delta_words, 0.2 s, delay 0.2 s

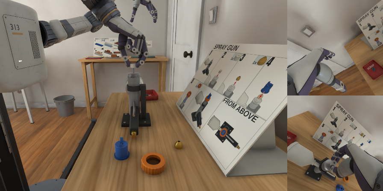R -36 68 547, 0 100 0, 100 0 3, 13, tips 15 34 123, 24 62 125, 6 63 125, -10 43 56, -22 42 51. L 0 -103 926, 0 100 0, -100 0 -4, 96, tips 15 12 123, 21 -106 124, 4 -106 125, -13 -107 122, -28 -104 102. Camera 276, 0 31 95, 100 1 0

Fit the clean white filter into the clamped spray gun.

R down 19 close 13t500509497i499496499m500494498r500500500l501499501
